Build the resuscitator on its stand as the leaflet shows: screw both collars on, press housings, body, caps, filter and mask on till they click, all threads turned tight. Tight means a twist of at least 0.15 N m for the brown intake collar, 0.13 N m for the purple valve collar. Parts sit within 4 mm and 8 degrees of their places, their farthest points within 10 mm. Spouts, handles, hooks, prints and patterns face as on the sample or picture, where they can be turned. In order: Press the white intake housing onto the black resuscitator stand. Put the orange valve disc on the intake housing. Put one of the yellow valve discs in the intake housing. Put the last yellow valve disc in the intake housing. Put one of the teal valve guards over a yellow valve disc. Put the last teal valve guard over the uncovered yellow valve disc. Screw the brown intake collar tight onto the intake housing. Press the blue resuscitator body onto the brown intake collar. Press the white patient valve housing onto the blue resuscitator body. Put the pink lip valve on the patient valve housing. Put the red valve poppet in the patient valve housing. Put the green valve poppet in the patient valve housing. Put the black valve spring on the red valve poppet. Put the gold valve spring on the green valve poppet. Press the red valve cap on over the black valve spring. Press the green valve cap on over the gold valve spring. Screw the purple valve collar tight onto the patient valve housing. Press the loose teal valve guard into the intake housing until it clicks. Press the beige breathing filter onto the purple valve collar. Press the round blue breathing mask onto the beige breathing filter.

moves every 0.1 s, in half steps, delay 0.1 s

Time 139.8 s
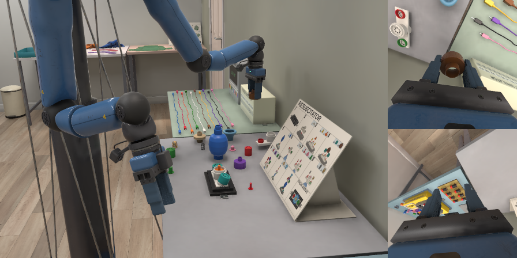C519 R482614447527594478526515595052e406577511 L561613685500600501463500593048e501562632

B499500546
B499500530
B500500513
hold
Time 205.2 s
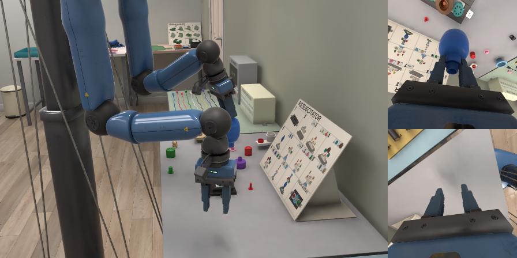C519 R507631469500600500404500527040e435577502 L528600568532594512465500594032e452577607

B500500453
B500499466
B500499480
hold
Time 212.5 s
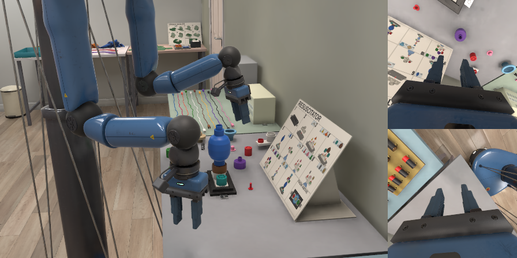C519 R491631456500600500409500542040e425577500 L541611587520598503459505591045e456577605

L558544583497484508500
L556544581496484509500
L558542583496486509500
L558540583497486508500
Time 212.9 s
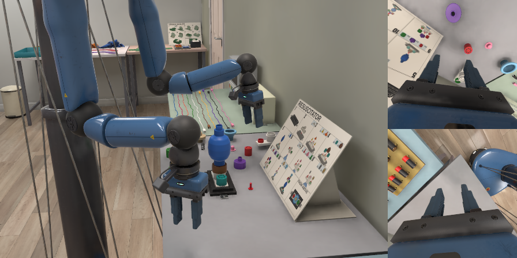C519 R491631456500600500409500542040e425577500 L554621605513599502449505586054e468576605

L558540583499484509500
L558540583499484509500
L554538578499486509500
L548534569500488507500
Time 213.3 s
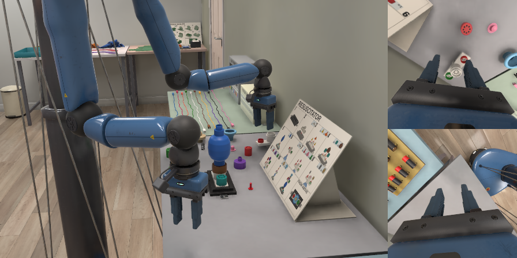C519 R491631456500600500409500542040e425577500 L567630624505600500439503579054e485572610

L536528554501490506500
L524522536501494503500
L514514519
L506506506500498500500
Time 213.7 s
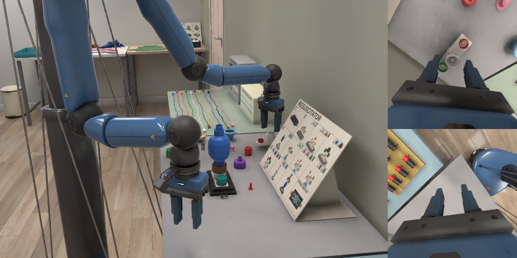C519 R492631456500600500409500542040e425577500 L575637636500600500433500574054e498566616

hold
hold
hold
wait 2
L501500498
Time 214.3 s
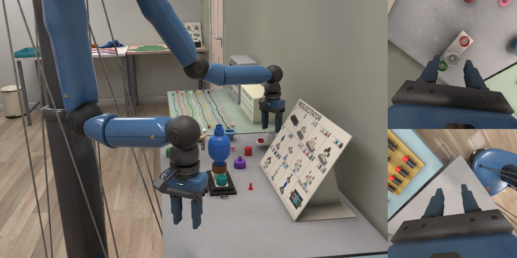C519 R491631456500600500409500542040e425577500 L576638637500600500432500574054e499565617

hold
hold
hold
L500512500
L499524502500502500500
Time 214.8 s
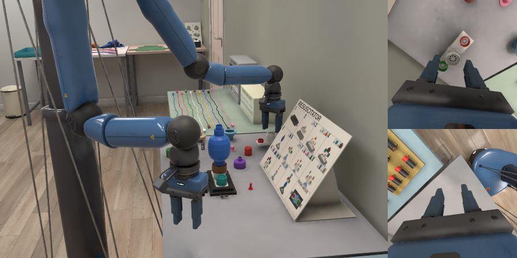C519 R491631456500600500409500542040e425577500 L576638637500600500432500574054e499565617

L499534502
L500540500
L500536500
L500526500
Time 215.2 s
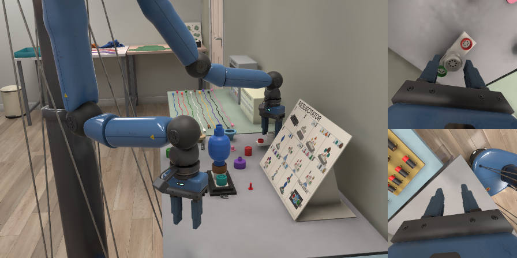C519 R491631456500600500409500542040e425577500 L576645637500600500433500574054e501564617

L500514500
L500506500
hold
hold
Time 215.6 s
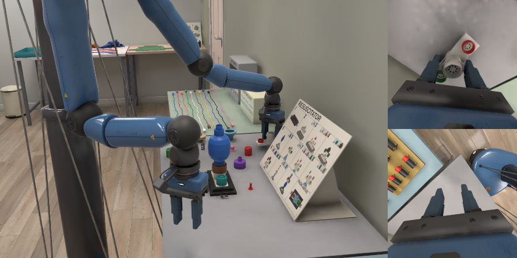C519 R491631456500600500409500542040e425577500 L576649637500600500433500574054e503563618

L500500500500500500494
hold
hold
L498498499500500500494
L498498499500500500494
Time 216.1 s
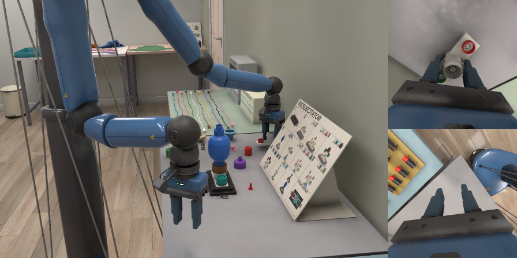C519 R491631456500600500409500542040e425577500 L576649637500600500433500574048e503562618

L499500502500500500494
L499500502500500500494
hold
L500500500500500500494
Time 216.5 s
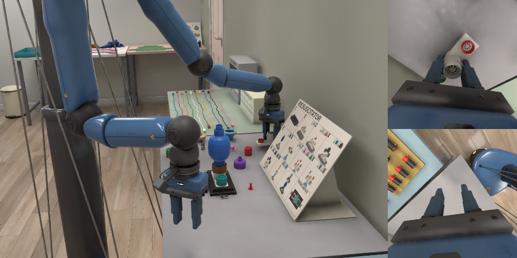C519 R491631456500600500409500542040e425577500 L576649637500600500433500574041e503563618

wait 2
L496486492500504500500
L488474485500508500500
L477468470500514500500
L467466453500524500500
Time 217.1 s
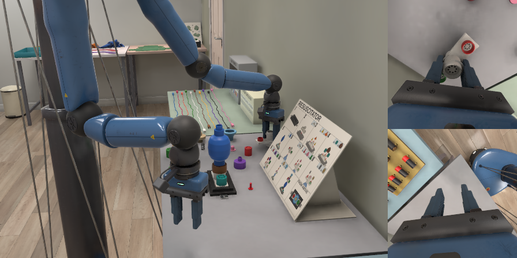C519 R492631456500600500409500542040e425577500 L575646635500600500435500576041e500565617

L459460443500530500500
L454454435500532500500
L452452431499534502500
L453450430501536503500
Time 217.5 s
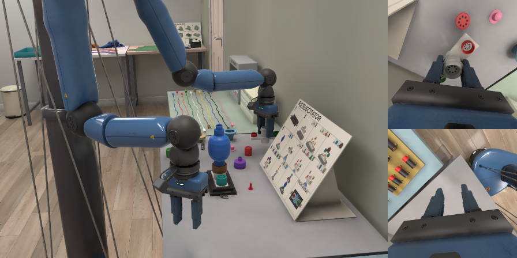C519 R491631456500600500409500542040e425577500 L566637623501600500453500588041e487571610

L457452428501536503500
L462454424498536503500
L469458421498536503500
L474460417499534502500
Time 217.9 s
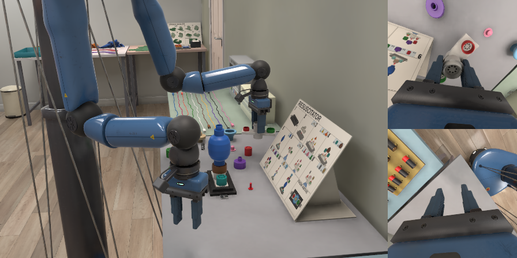C519 R491631456500600500409500542040e425577500 L556627607499600500478500598041e477575606

L479464413499534502500
L483468414500536500500
L488470417498534499500
L492474422498530499500
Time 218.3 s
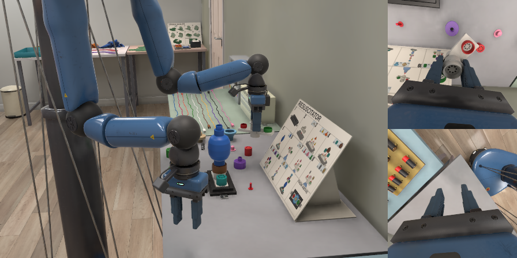C519 R491631456500600500409500542040e425577500 L551618588499600501505499600041e475575602

L495480436498524499500
L496486452498518499500
L498492474498510499500
hold
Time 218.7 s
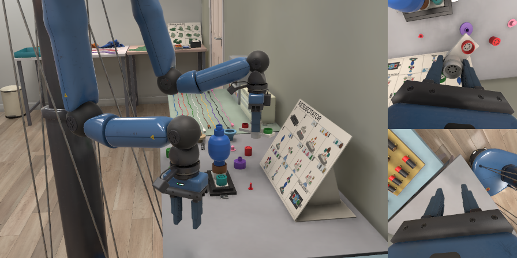C519 R491631456500600500409500542040e425577500 L550614574500600500524500597041e476574598

hold
hold
hold
B495503505
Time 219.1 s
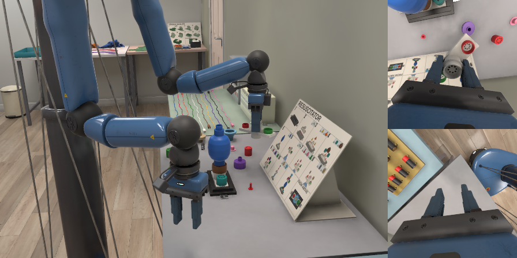C519 R491631456500600500409500542040e425577500 L550614573500600500526500597041e476574598

B487509513
L498498503500500500500 B478516521
L494496508 B470521528
B463524534
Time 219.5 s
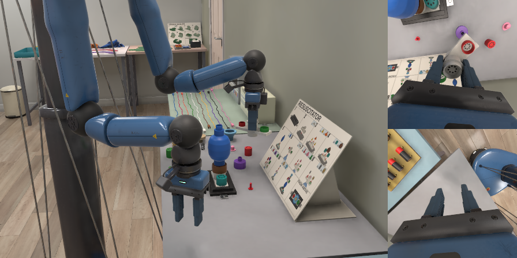C519 R492632462500600501408499539040e424577505 L547614582500600501522499598041e471574605

B459527538
B457528539
B458527539
B461524537
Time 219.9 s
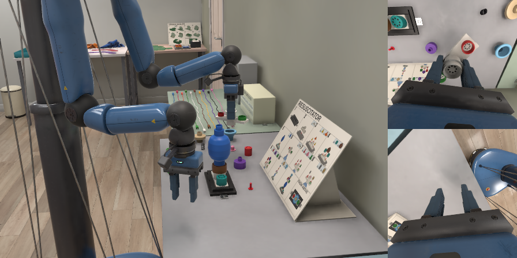C519 R488631490500600500404500528040e416577523 L529614614500600500511500599041e452574627

B467522532
B473518526
B481513519
B489507511
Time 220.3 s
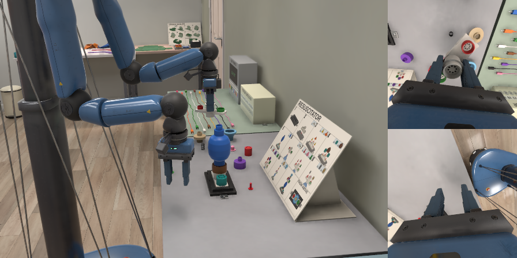C519 R483631511500600500402500519040e408577537 L511613639501600500501500600041e434574645

hold
hold
hold
hold
